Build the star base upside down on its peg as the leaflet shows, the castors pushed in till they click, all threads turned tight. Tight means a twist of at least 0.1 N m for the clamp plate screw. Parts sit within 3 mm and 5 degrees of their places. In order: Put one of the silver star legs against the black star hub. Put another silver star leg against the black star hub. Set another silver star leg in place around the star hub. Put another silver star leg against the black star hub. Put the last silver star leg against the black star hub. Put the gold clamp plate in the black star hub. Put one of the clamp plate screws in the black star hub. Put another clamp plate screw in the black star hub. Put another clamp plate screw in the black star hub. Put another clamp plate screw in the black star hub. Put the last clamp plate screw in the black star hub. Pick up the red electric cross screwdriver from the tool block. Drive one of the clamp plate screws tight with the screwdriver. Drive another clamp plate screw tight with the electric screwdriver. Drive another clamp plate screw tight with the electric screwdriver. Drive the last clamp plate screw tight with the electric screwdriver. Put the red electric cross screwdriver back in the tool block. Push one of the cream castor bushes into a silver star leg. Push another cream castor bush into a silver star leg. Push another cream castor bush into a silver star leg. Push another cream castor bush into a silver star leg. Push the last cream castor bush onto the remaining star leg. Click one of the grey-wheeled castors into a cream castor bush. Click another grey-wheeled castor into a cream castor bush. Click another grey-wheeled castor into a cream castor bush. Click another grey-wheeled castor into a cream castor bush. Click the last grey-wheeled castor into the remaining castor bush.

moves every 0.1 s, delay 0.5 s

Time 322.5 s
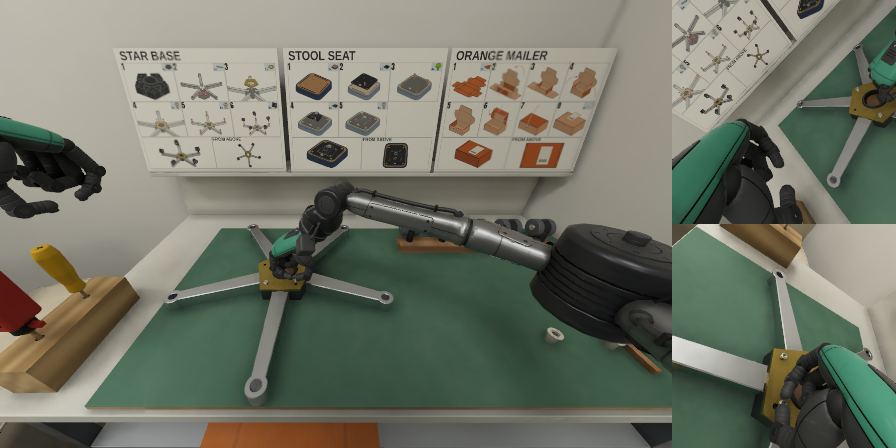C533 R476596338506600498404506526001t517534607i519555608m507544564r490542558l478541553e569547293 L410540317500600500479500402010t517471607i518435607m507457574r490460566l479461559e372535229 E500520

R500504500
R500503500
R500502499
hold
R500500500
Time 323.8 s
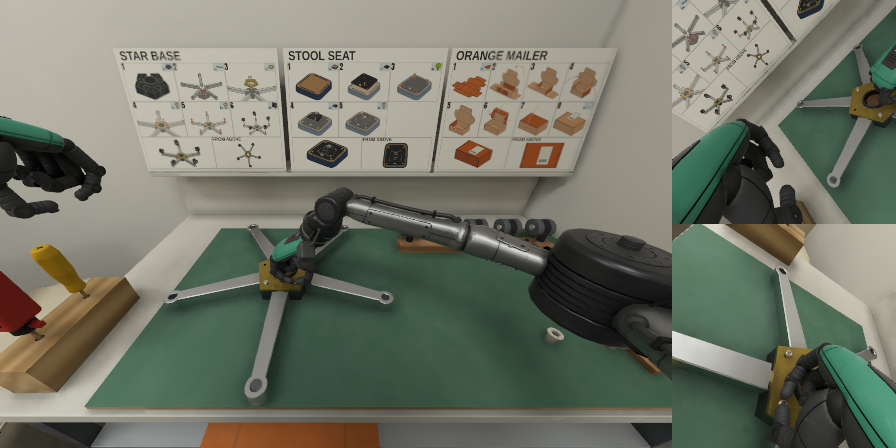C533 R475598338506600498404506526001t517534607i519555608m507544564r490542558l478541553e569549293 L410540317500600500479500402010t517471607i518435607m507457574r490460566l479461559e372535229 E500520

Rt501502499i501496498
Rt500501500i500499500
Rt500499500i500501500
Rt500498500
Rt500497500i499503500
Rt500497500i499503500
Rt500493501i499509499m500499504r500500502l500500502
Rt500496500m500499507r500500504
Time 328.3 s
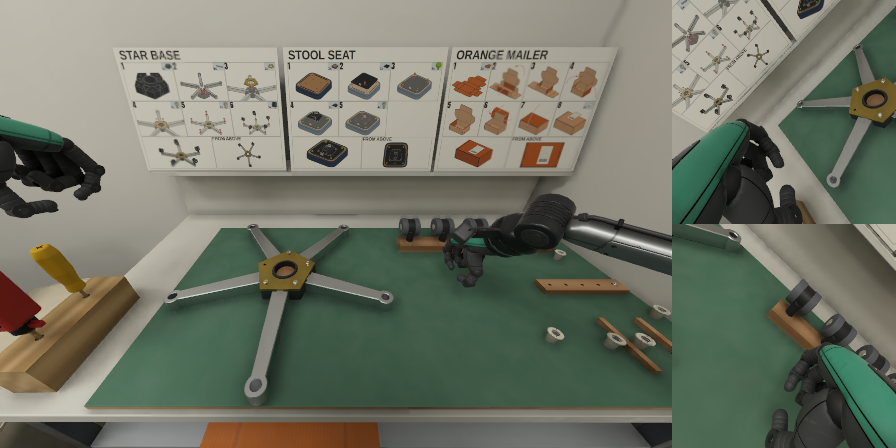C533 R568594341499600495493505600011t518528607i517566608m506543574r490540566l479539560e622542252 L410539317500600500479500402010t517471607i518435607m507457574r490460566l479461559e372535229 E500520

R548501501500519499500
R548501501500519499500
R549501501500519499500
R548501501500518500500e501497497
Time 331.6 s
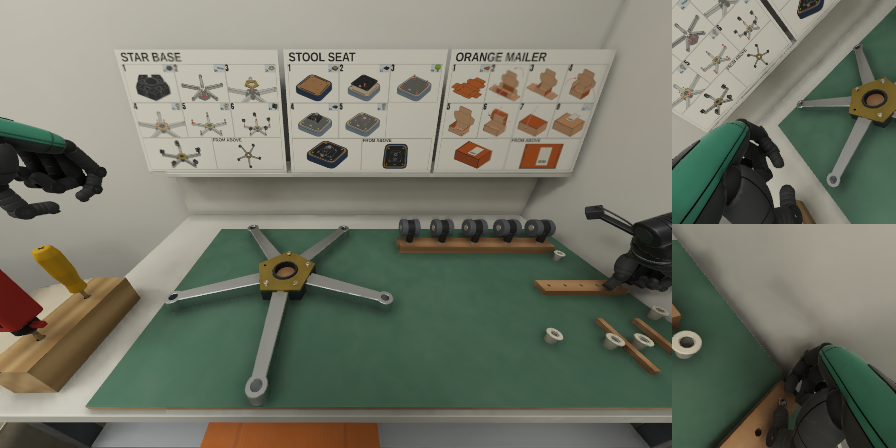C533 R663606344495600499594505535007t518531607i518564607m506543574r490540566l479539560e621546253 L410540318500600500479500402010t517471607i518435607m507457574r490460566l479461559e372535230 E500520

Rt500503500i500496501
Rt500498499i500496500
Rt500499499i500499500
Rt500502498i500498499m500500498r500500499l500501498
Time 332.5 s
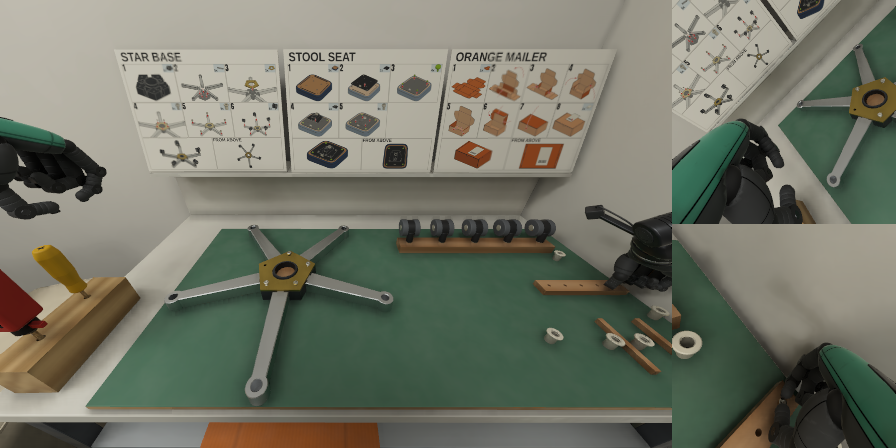C533 R663606344495600499594505535000t517534606i519556607m506543574r490540566l479539560e621546253 L410540318500600500479500402010t517471607i518435607m507457574r490460566l479461559e372535229 E500520

Rm500500497r500500497l500500498
hold
Rm500500497r500501498l500501498
hold
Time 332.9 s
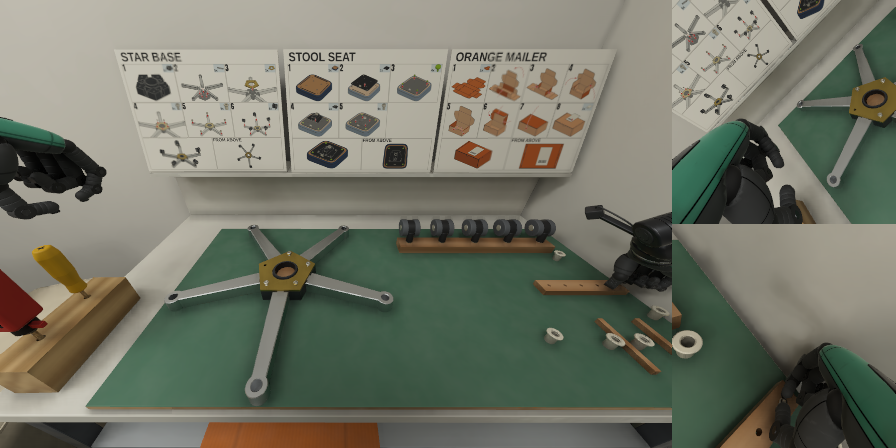C533 R663606344495600499594505535000t517535606i519556607m506543571r490540562l479539556e621546253 L410540318500600500479500402010t517471607i518435607m507457574r490460566l479461559e372535230 E500520

hold
Rm500501499r500501499l500501499
R499499499
R499496499
R500492500
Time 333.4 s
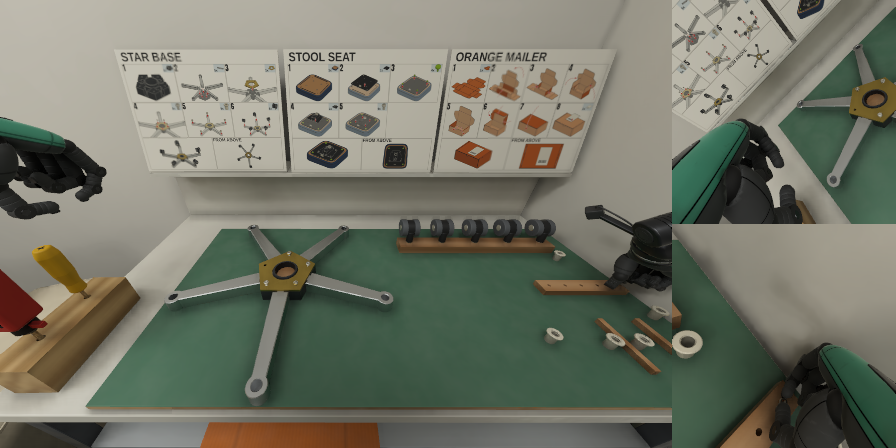C533 R663606344495600499594505535000t517535606i519556607m506543566r490541559l479540553e621546253 L410540318500600500479500402010t517471607i518435607m507457574r490460566l479461559e372535230 E500520

R500489500
R500486500e501493501
R500486500
R500491500
R500496500
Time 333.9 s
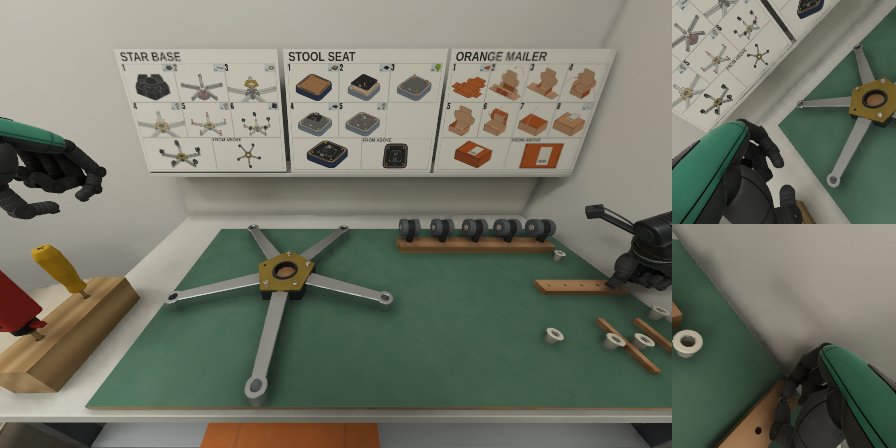C533 R662605344495600499594505535000t517535606i519556608m506544565r490542558l478541552e621545252 L410540318500600500479500402010t517471607i518435607m507457574r490460566l479461559e372535229 E500520

hold
hold
R494486500500498500500
R485474501500496500500i501496498r500501499
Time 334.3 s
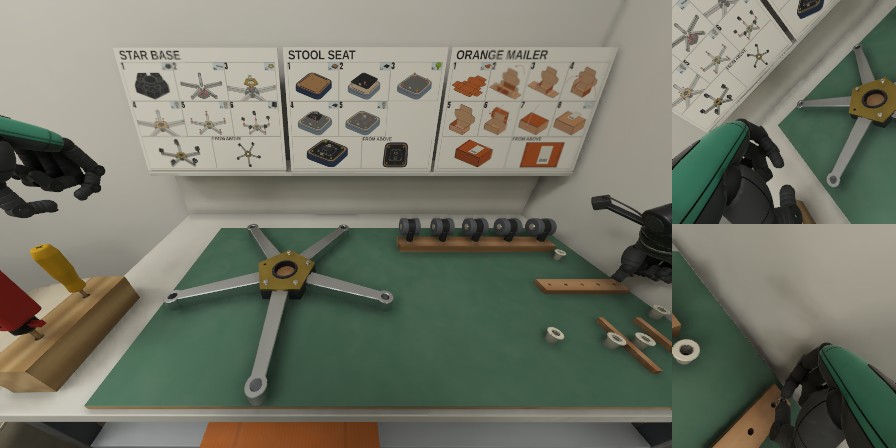C533 R662599344495600499594505535000t517535606i519556608m506544565r490542558l478541552e622543252 L410539317500600500479500402010t517471607i518435607m507457574r490460566l479461559e372535229 E500520

R469476502500491500500
R454486503499486500500
R447495503499483500500
R446499503500483501500
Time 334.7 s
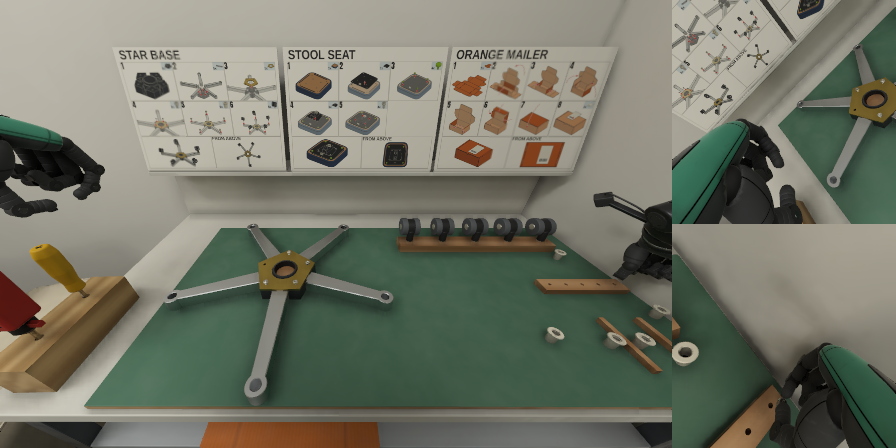C533 R662598344495600499594505535000t517535606i519556608m506544565r490542558l478541552e622543252 L410539317500600500479500402010t517471607i518435607m507457574r490460566l479461559e372535229 E500520

R446501503500483501500
R446501503499483501500e500498500
R445500503499483501500e499497502
R445500503500483501500e499498503
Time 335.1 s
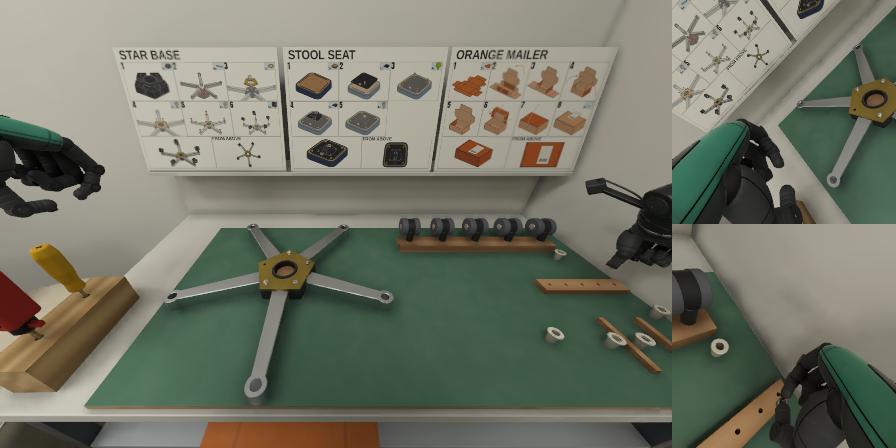C533 R650589344496600498588505547000t517535607i519556608m506544565r490542557l478541552e623541248 L410539317500600500479500402010t517471607i518435607m507457574r490460566l479461559e372535229 E500520

R446501503500483501500
R447500504499483500500
R446499504499483500500
R446500503500483501500
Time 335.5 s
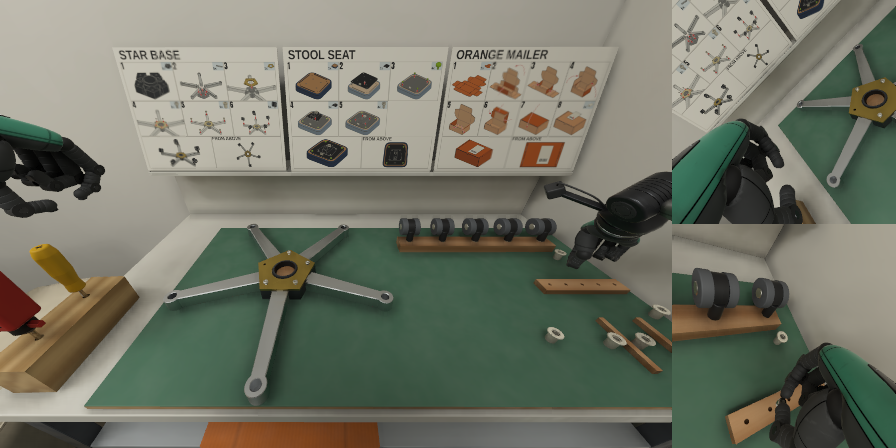C533 R627590345496600496574505567000t517535607i519556608m506544565r490543557l478541552e624541245 L410539317500600500479500402010t517471607i518435607m507457574r490460566l479461559e372535229 E500520

R446500503500483501500
R446500503500483501500e491498518
R446500503500483501500e490497519
R447499503500483500500e488498521
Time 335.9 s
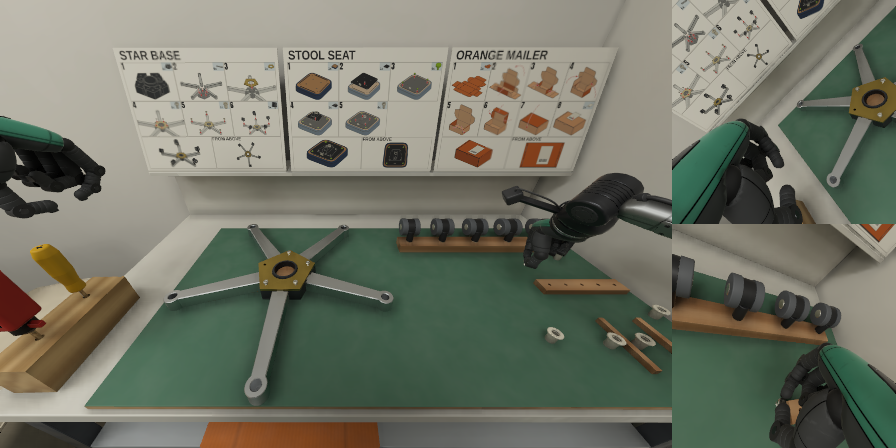C533 R603589347498600495554505584000t517535607i519556608m506544565r490543557l478541552e623541248 L410539317500600500479500402010t517471607i518435607m507457574r490460566l479461559e372535229 E500520

R446500502500483500500e486500523
R446499503500484501500e484500524
R447500503499484501500t501504498e482500524
R447499503500483500500e480500524
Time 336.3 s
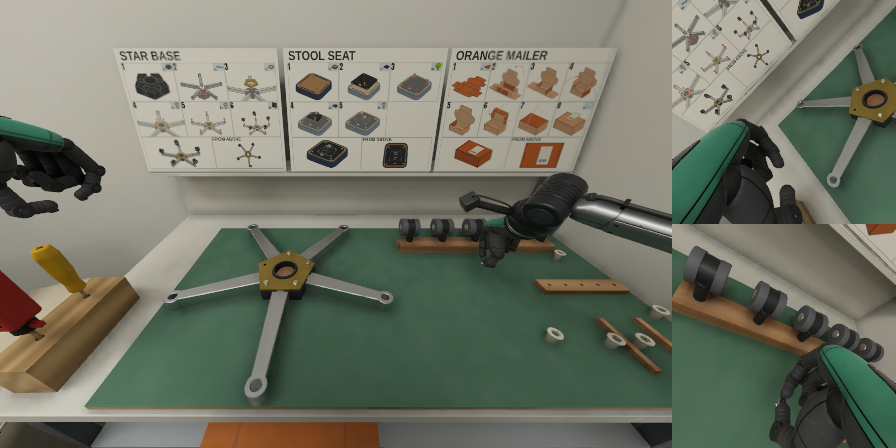C533 R579590348499600494531506595000t517535607i519556608m506544565r490543557l478541552e620541255 L410540317500600500479500402010t517471607i518435607m507457574r490460566l479461559e372535229 E500520

R446499503500483500500e479500524
R446501503500483501500e477501524
R446500503500483501500
R447499503500484501500
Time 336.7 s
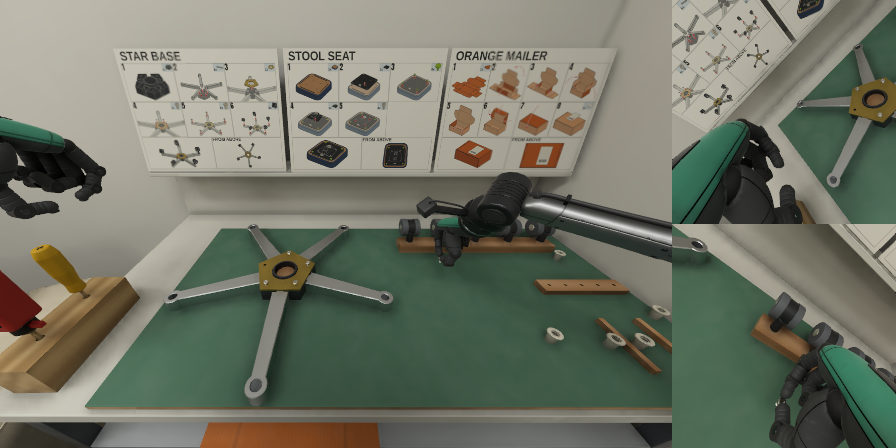C533 R556590349500600494507506600000t517535607i519556608m506544565r490543557l478541552e614540265 L410540317500600500479500402010t517471607i518435607m507457574r490460566l479461559e372535229 E500520

R446500502500484501500
R446499502501483500500e467500521
R446500503500483500500e465499519
R447499503500483501500e463501517
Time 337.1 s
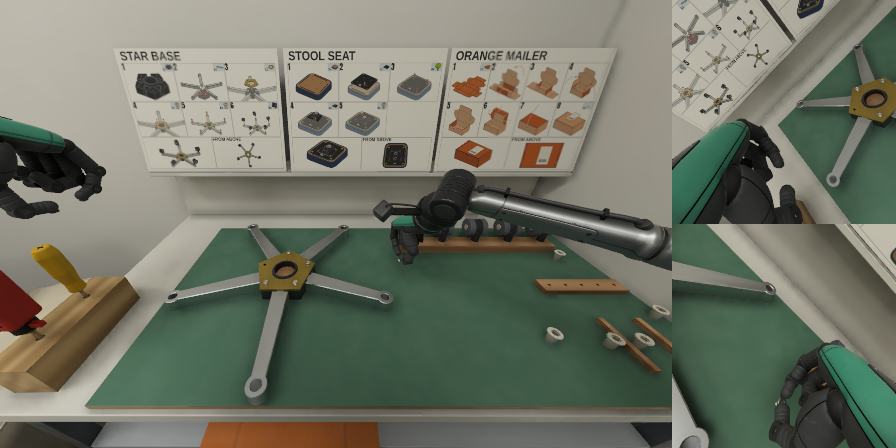C533 R533590350502600493481507598000t518535607i519556607m506544565r490543557l478541552e604540276 L410540317500600500479500402010t517471607i518435607m507457574r490460566l479461559e372535229 E500520

R447500503500483501500e461503515
R447500503501484501500e459503513
R446500502501484501500
R446499503500483501500
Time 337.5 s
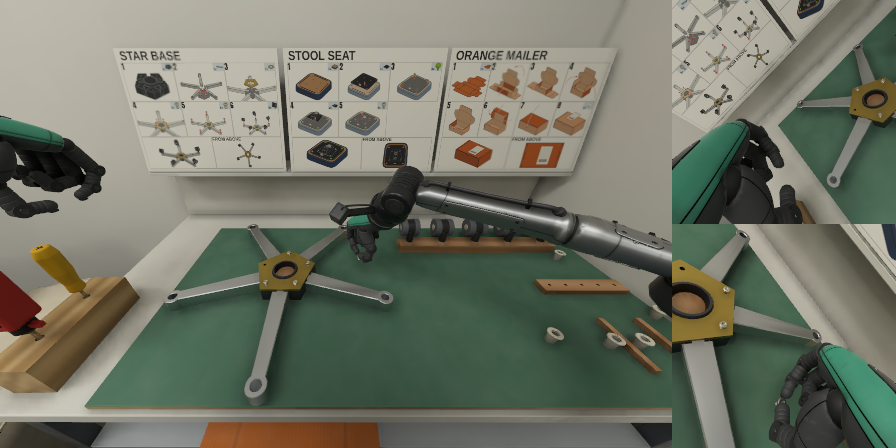C533 R509590351503600494457507590000t518535607i519556607m506544565r490543557l478541552e590541286 L410540317500600500479500402010t517471607i518435607m507457574r490460566l479461559e372535229 E500520

R448500503500484500500
R452502502501485500500
R458505502501487501500
R467509502500490501500
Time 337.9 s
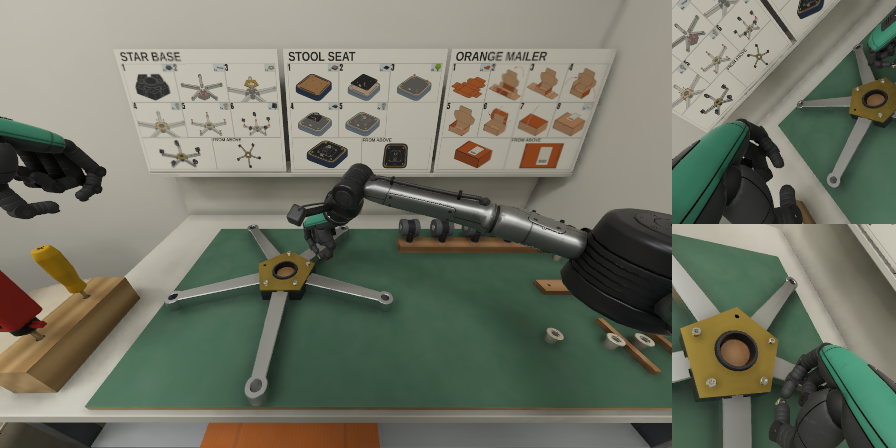C533 R486590352505600494436507576000t518535607i519556607m506544565r490543557l478541552e573542293 L410540318500600500479500402010t517471607i518435607m507457574r490460566l479461559e372535229 E500520

R480513502500494501500
R492515501501497500500
R499510501
R500503500
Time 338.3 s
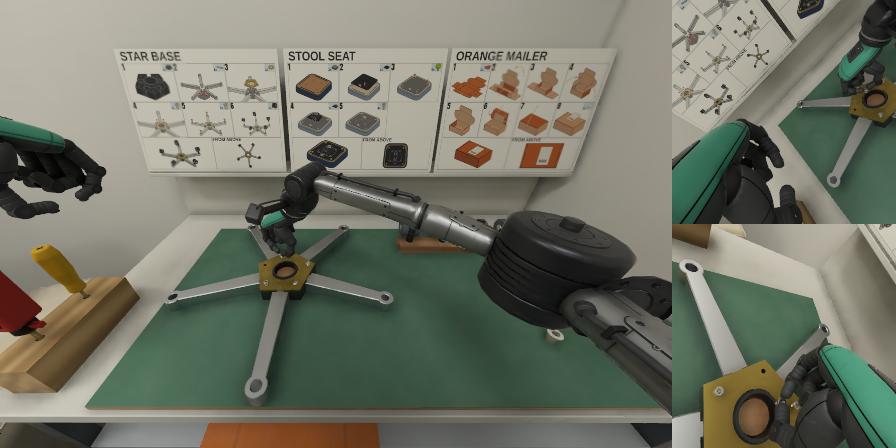C533 R464590353506600495419508559000t518535607i519556607m506544565r490543557l478541552e551544295 L410540317500600500479500402010t517471607i518435607m507457574r490460566l479461559e372535229 E500520

hold
hold
R501501501
R502503501
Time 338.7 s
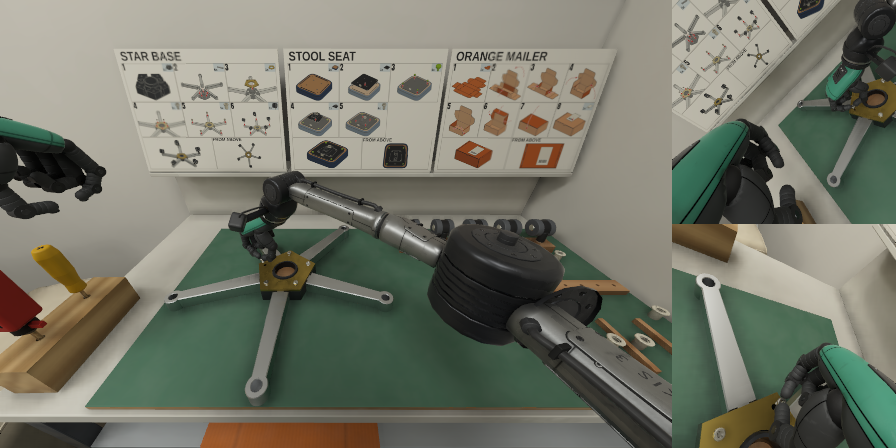C533 R454595354506600496413508550000t518535607i519556607m506544565r490543557l478541552e538547293 L410540317500600500479500402010t517471607i518435607m507457574r490460566l479461559e372535229 E500520

R502503500
R501503500
hold
hold
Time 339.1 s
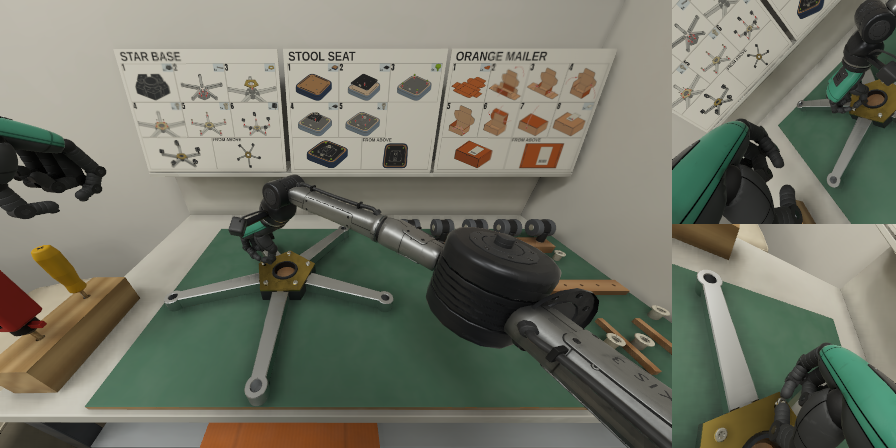C533 R454596354506600496413507550000t518535607i519556607m506544565r490543557l478541552e538548292 L410540317500600500479500402010t517471607i518435607m507457574r490460566l479461559e372535229 E500520

hold
R500497499
R500493499e502494501
R500491500e502493500
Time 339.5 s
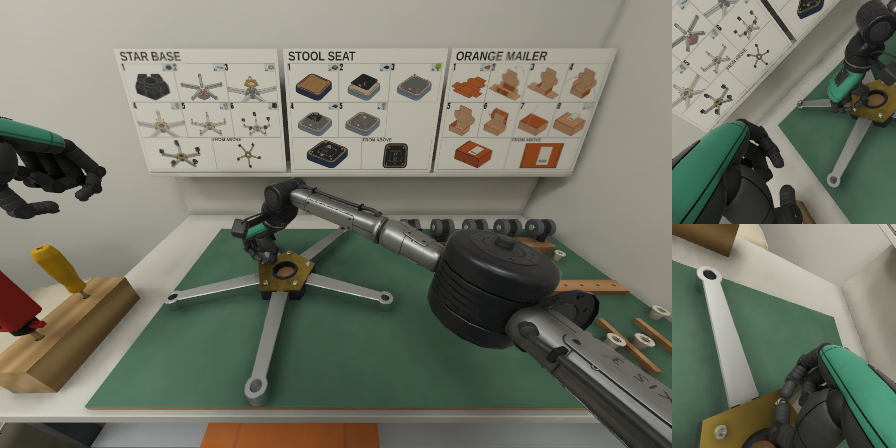C533 R454598354506600496413507550000t518535607i519556607m506544565r490543557l478541552e538548292 L410540317500600500479500402010t517471607i518435607m507457574r490460566l479461559e372535229 E500520

R500491501e500495500
R500491500e500496500
R499492500e499496499
R499494500
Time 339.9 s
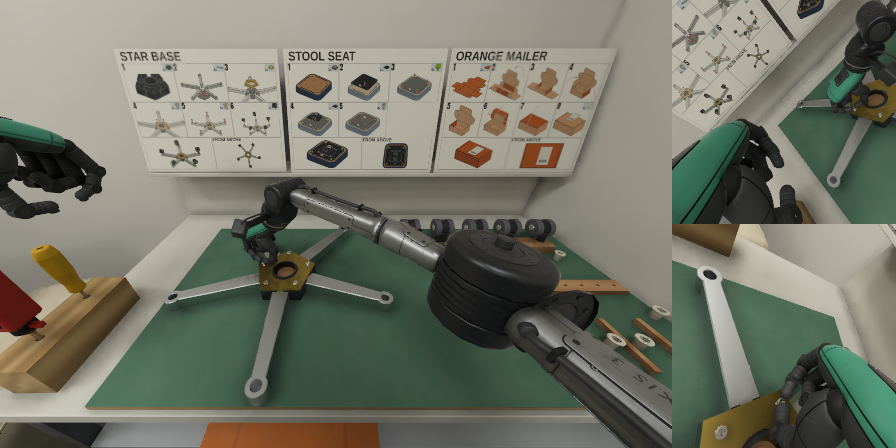C533 R454597354506600496413507550000t518535607i519556607m506544565r490543557l478541552e538548292 L410540317500600500479500402010t517471607i518435607m507457574r490460566l479461559e372535229 E500520

hold
hold
hold
R501503500499500500500
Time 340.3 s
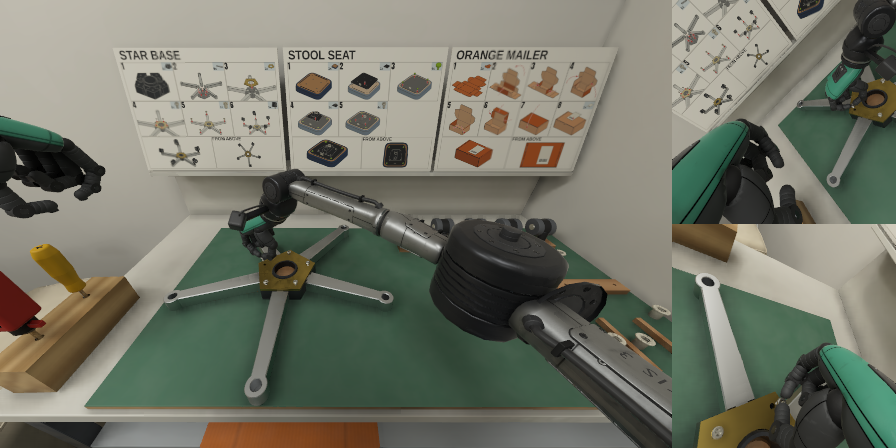C533 R454593354506600496413507550000t518535607i519556607m506544565r490543557l478541552e538546293 L410540317500600500479500402010t517471607i518435607m507457574r490460566l479461559e372535229 E500520

R501507499498500500500
R501509499498500500500
R501508500498500499500
R501505500
hold
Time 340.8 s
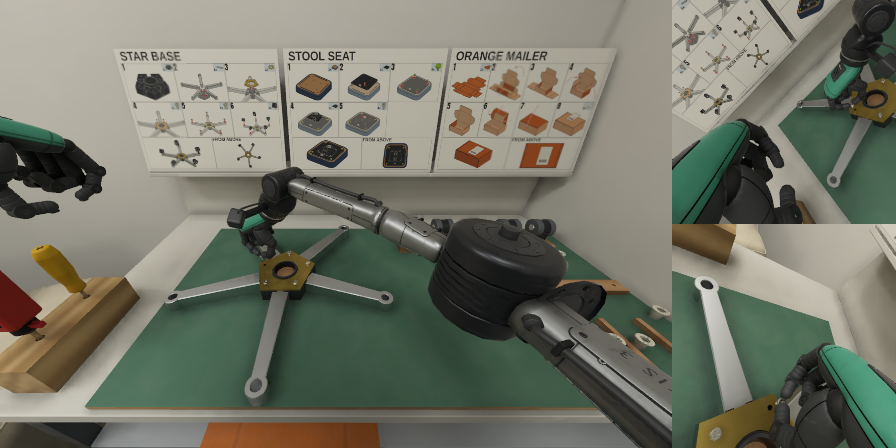C533 R454593354506600496413507550000t518535607i519556607m506544565r490543557l478541552e538545293 L410540317500600500479500402010t517471607i518435607m507457574r490460566l479461559e372535229 E500520

hold
hold
R500501501
R500503501
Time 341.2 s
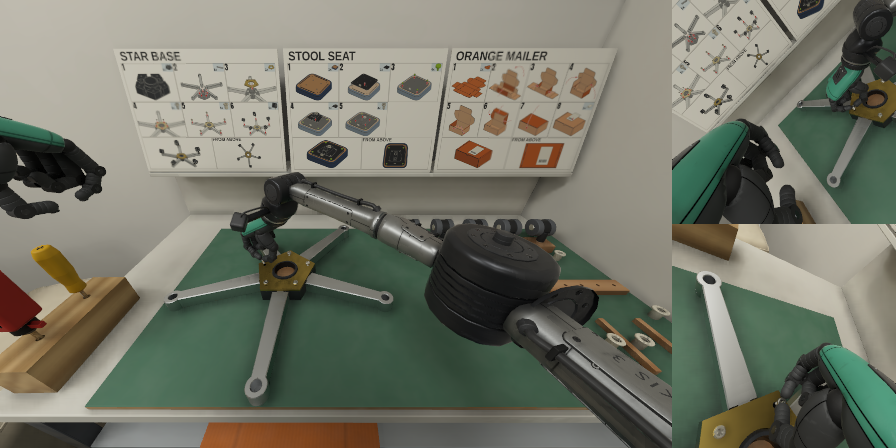C533 R454596354507600493414509549000t518535607i519556607m506544565r490543557l478541552e537547292 L410540317500600500479500402010t517471607i518435607m507457574r490460566l479461559e372535229 E500520

R500503500
R500503500
hold
hold
hold
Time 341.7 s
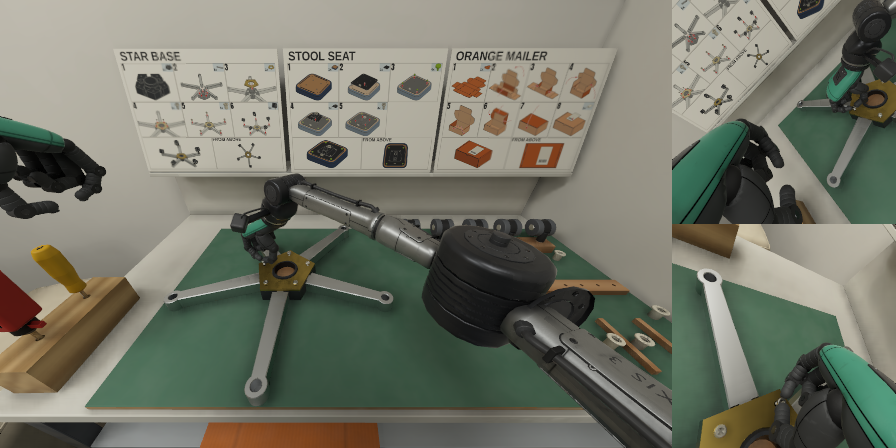C533 R454597354507600493414510549000t518535607i519556607m506544565r490543557l478541552e536547292 L410540317500600500479500402010t517471607i518435607m507457574r490460566l479461559e372535229 E500520

R500500500
R501501500
R501502499
R500502499
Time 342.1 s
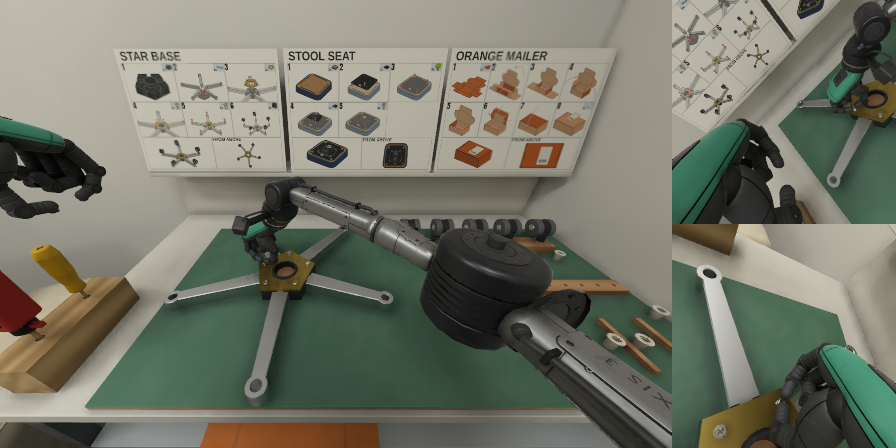C533 R454598354507600493414510549000t518535607i519556608m506544565r490543557l478541552e536548292 L410540317500600500479500402010t517471607i518435607m507457574r490460566l479461559e372535229 E500520

hold
hold
Rt500502499i500498499
Rt500500501i500499500
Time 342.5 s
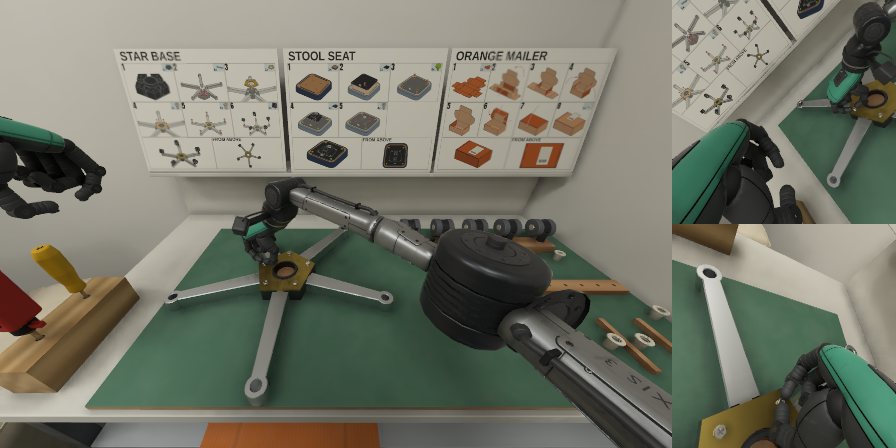C533 R454598354507600493414510549000t518535607i519556608m506544565r490543557l478541552e536548292 L410540317500600500479500402010t517471607i518435607m507457574r490460566l479461559e372535229 E500520

Rt500499500i500501500
Rt500498500i500502500
Rt500497501i500503500
Rt500496500i499504500
Rt500494501i499507500m500499504r500498502l500499502
Rt500496499m500500506r500499504l500500503
Rt500498500m500500506l500499504
Rm500500505r500500502
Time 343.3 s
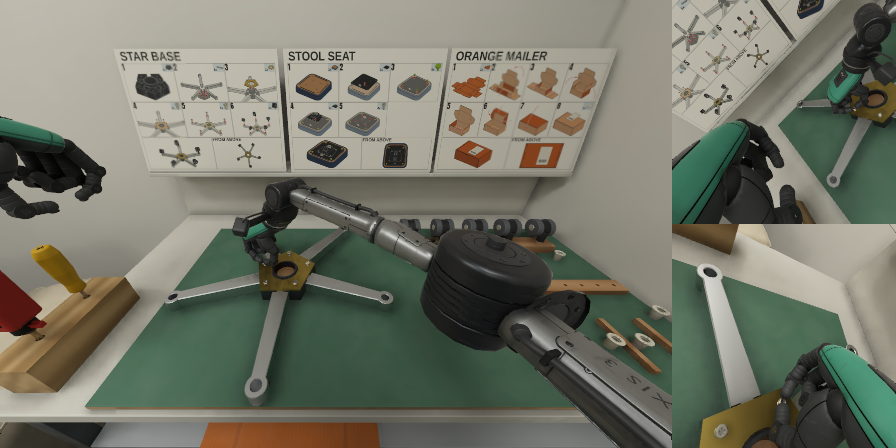C533 R454599354507600493414510549001t517534606i519557607m506544565r490543557l478541552e536548292 L410540317500600500479500402010t517471607i518435607m507457574r490460566l479461559e372535229 E500520

Rm500500504r500500502l500500503
Rl500500502
R501497500r500500502
R501493500r500500502l500500501
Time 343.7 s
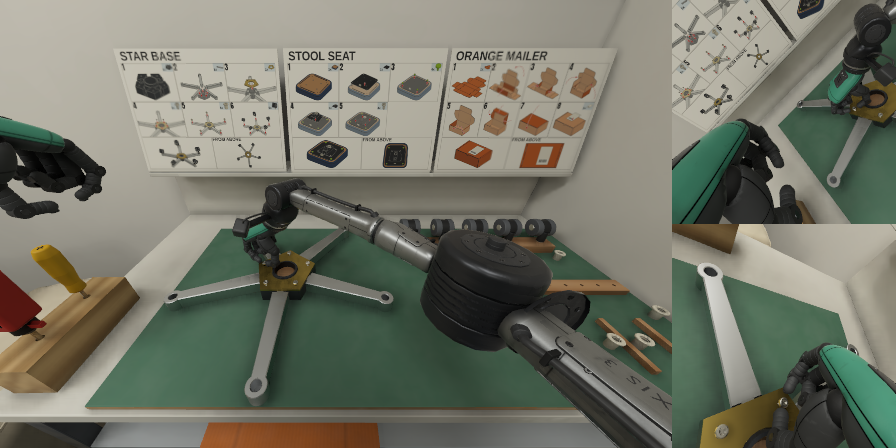C533 R454599354507600493414510549010t517529607i518563607m506543568r490541559l478541554e536548292 L410540317500600500479500402010t517471607i518435607m507457574r490460566l479461559e372535229 E500520

R500487500
R500482500r500500502l501500501
R500484500r500499502l501499502
R500492500
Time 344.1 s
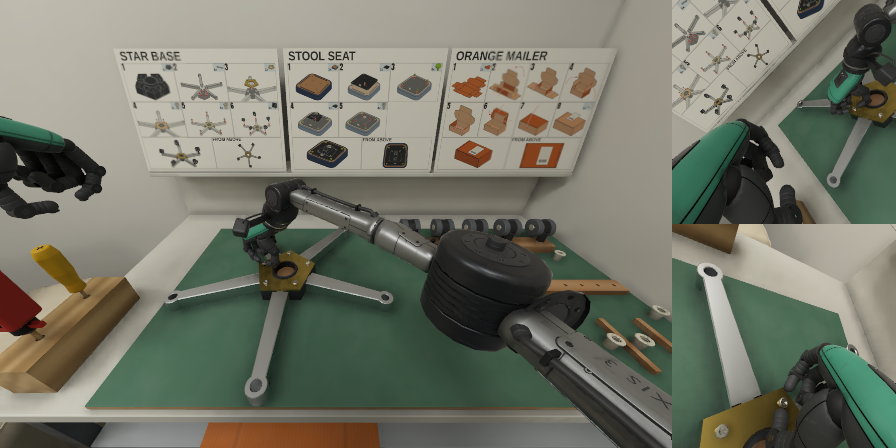C533 R454599354507600493414510549010t517529607i518565607m506544574r490541562l478540557e536548292 L410540317500600500479500402010t517471607i518435607m507457574r490460566l479461559e372535229 E500520

Rl500499501
R500499499
hold
hold
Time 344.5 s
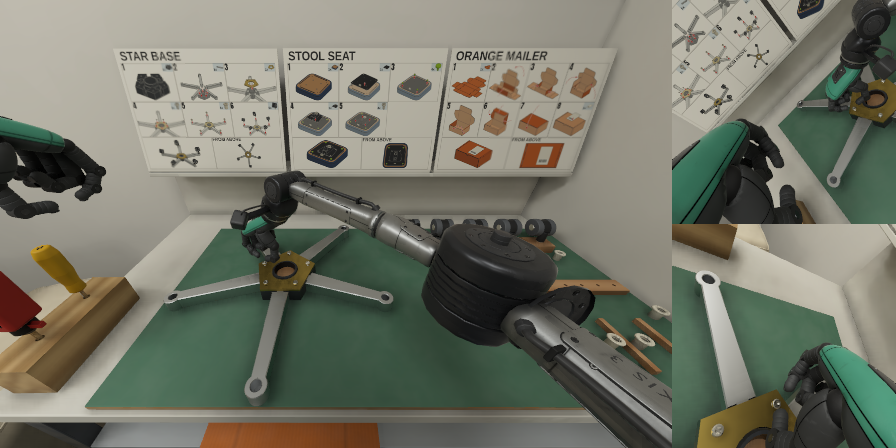C533 R454594354507600493414510549010t517529607i518565607m506544574r490541564l478540558e536546292 L410540317500600500479500402010t517471607i518435607m507457574r490460566l479461559e372535229 E500520

Lt500501501i500498503m500499501
Lt501507509i499490511m499499509r500501505l500501501
Lt501521517i500475518m498487534r499499525l502503513
R500500500 Lt500533516i501467514m498459548r496473550l499491538
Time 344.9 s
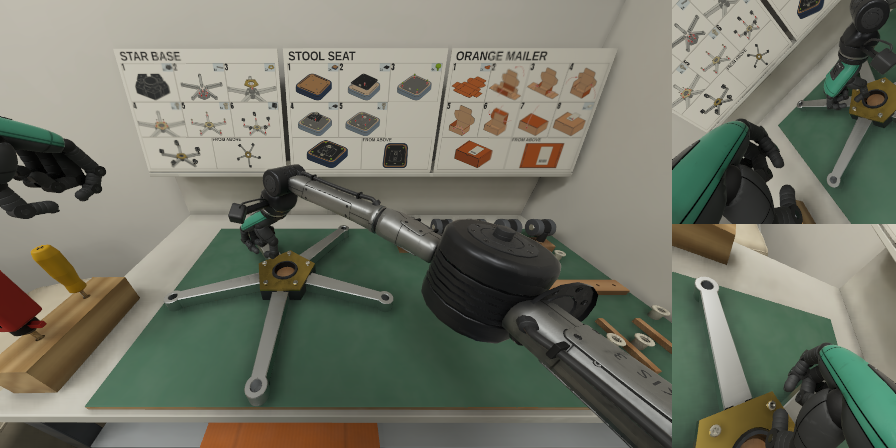C533 R454592354507600493414510549010t517529607i518565607m506544574r490540566l479539560e536545292 L410540317500600500479500402010t517471607i518435607m507457574r490460566l479461559e372535229 E500520

Lt498531508i504473505m498445540r496444550l493459547
Lt498520500i504487499m499454518r498442531l491438531
Lt498510498i503493498m500475502r501458507l492446508
Lm500487499r501480498l499472495
Lr500490498l501488494
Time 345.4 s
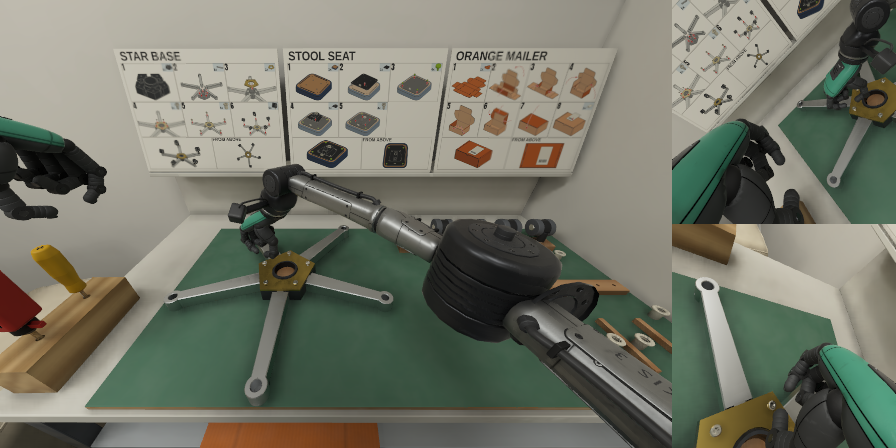C533 R454592354507600493414510549010t517529607i518565607m506544574r490540566l478539560e536545292 L410540317500600500479500402024t518479616i516424619m506456586r490462573l479462562e372535229 E500520

R502497499 L497500498500499500500t499492501i500508501m500505500r500501499l502504502
R510487497500502500500 L484502492500497500500t500488501i500514501m500513500r500509500l501508504
R520477496501504500500e532485506 L470505485500494500500t500487501i500515501r500511500l500507504
R532476492501506501500e548483506 L460507480500491500500t500488500i500512500m500512500r500511500l500507503
